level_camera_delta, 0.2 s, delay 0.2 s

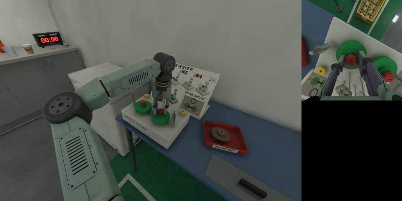R 51 409 471, 0 100 -1, -98 0 21, 36. Base. Camera 514, 0 59 80, 100 0 0

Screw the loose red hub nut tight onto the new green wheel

R500500500500386500504 B500500500
